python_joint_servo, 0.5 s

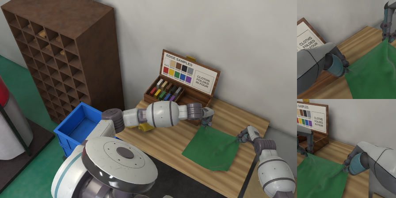R joints 87 59 -74 92 79 -37 32, 818 -272 89, 1 43 -90, 99 11 7, 0, tips 20 49 154, 31 61 154, 7 61 154. L joints 83 21 -66 91 34 -76 57, 813 -66 79, -1 -8 -100, -99 11 0, 0, tips 17 -49 153, 31 -58 153, 4 -62 155. Torso joints 485. Base. Camera -220 -305 1524, 54 34 -77, 52 -85 -1
right.servo_j([1.510, 1.023, -1.299, 1.599, 1.387, -0.641, 0.552])
right.gripper.move(0.000)
right.move_thumb(0.020, 0.049, 0.154)
right.move_index(0.031, 0.061, 0.154)
right.move_middle(0.007, 0.061, 0.154)
left.servo_j([1.446, 0.367, -1.157, 1.584, 0.602, -1.334, 0.999])
left.gripper.move(0.000)
left.move_thumb(0.017, -0.049, 0.153)
left.move_index(0.031, -0.058, 0.153)
left.move_middle(0.004, -0.062, 0.155)
torso.move(0.485)
base.move(0.000, 0.000, 0.000)

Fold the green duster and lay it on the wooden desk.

right.servo_j([1.518, 0.952, -1.307, 1.471, 1.446, -0.630, 0.460])
right.move_thumb(0.026, 0.083, 0.139)
right.move_index(0.028, 0.039, 0.145)
right.move_middle(0.007, 0.050, 0.148)
left.servo_j([1.455, 0.326, -1.158, 1.458, 0.604, -1.264, 0.951])
left.move_thumb(0.026, -0.081, 0.139)
left.move_index(0.028, -0.040, 0.145)
left.move_middle(0.007, -0.050, 0.148)
torso.move(0.486)
